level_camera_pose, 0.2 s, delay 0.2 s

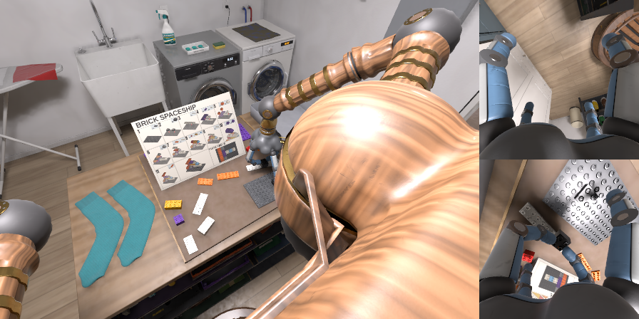R 105 735 637, 0 100 1, -91 0 -41, 25, tips 0 -22 163, 116 0 177, 0 23 163, -116 0 177. L -705 602 -108, 0 100 0, 65 0 76, 195, tips 0 110 179, 110 0 179, 0 -110 179, -110 0 179. Base. Head -50 48. Camera 1669, 0 75 66, 100 0 0
R526684409500600501409500459025t500500500i500500500m500500500r500500500 L324650223500600500565500576195t500500500i500500500m500500500r500500500 B500500500 E500500

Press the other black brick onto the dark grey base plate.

R523688387500600500411500454010t500514490m501479485
